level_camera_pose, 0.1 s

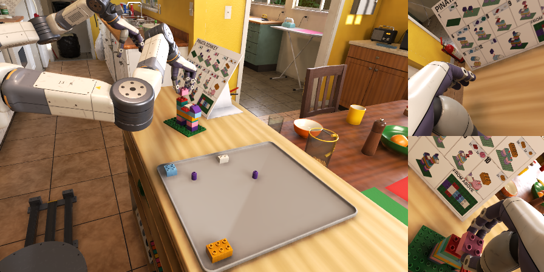R -66 335 939, 1 100 1, 74 -1 67, 27, tips 16 25 125, 24 66 126, 6 67 125, -10 43 56, -22 42 51. L -291 247 1106, 0 100 0, -69 0 -72, 96, tips 15 12 123, 21 -106 124, 4 -106 125, -13 -107 122, -28 -104 102. Camera 495, 2 50 87, 100 -4 0
R483584485501600501574499567027t500500500i500500500m500500500r500500500l500500500 L427562527500600500431500428096t500500500i500500500m500500500r500500500l500500500

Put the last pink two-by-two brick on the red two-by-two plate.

R482587487500600501573499568012t501516496i499490498m500494498r500500499l501499501 L427562526
